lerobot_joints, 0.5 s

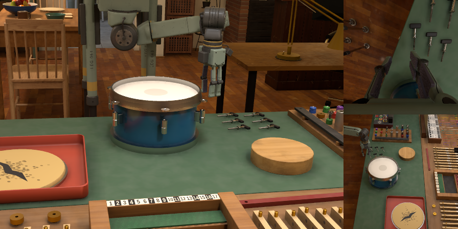R joints -83 100 78 102 -103 -99 47, 649 247 95, 0 0 -100, 93 37 0, 46. Torso joints 606. Base. Camera 2168 -221 554, -92 21 -33, 20 98 4
{"j1.pos": -82.5, "j2.pos": 100.2, "j3.pos": 78.3, "j4.pos": 101.9, "j5.pos": -102.5, "j6.pos": -99.0, "j7.pos": 46.6, "grip.pos": 38, "t1.pos": 606.3, "forward.pos": 0.0, "left.pos": 0.0, "turn_left.pos": 0.0}

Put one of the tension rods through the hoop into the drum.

{"j1.pos": -82.7, "j2.pos": 100.3, "j3.pos": 78.1, "j4.pos": 102.2, "j5.pos": -102.6, "j6.pos": -99.0, "j7.pos": 46.4, "grip.pos": 38, "t1.pos": 606.3, "forward.pos": 107.9, "left.pos": 69.4, "turn_left.pos": 0.0}
